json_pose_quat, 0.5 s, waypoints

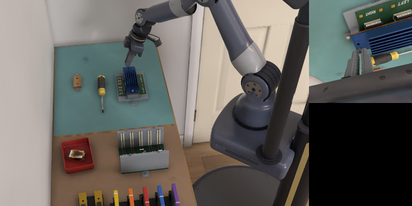R 620 19 75, 26 24 -93, -66 75 1, 8. Base. Camera -256 1214 1245, 38 -61 -69, -85 -53 0
{"arm": {"position": [0.620, 0.019, 0.075], "rotation": [0.168, -0.349, 0.920, 0.067], "gripper": 0.008}, "base": [0.000, 0.000, 0.000]}

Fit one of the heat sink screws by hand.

{"arm": {"position": [0.627, 0.023, 0.076], "rotation": [-0.032, -0.352, 0.935, -0.012], "gripper": 0.006}}
